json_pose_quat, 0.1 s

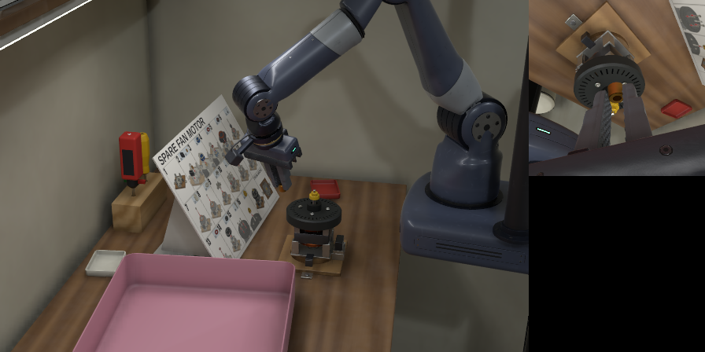R 409 191 210, -11 -39 -91, 97 -26 0, 15. Base. Camera -75 1651 912, 31 -86 -41, -94 -34 0
{"arm": {"position": [0.409, 0.191, 0.210], "rotation": [0.124, 0.777, 0.595, -0.165], "gripper": 0.015}, "base": [0.000, 0.000, 0.000]}

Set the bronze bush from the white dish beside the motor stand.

{"arm": {"position": [0.404, 0.192, 0.207], "rotation": [0.123, 0.779, 0.591, -0.166], "gripper": 0.000}}
